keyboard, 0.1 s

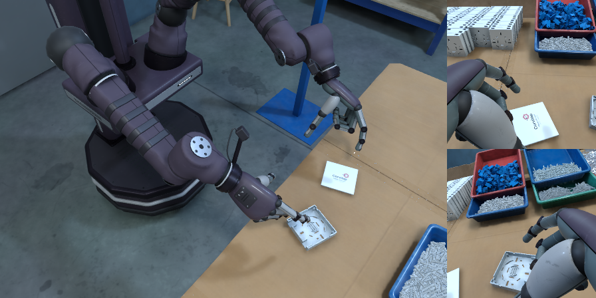R 141 686 419, 65 68 36, 49 -1 -87, 78, tips 15 -22 138, 15 106 141, 6 35 80, -9 32 70, -22 32 62. L 276 686 589, -19 83 -53, -94 2 35, 78, tips 15 22 138, 15 -107 141, 7 -35 79, -9 -32 70, -22 -32 63. Camera 795, 0 78 63, 100 1 0

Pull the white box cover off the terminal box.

R> x1 L> r1 w1
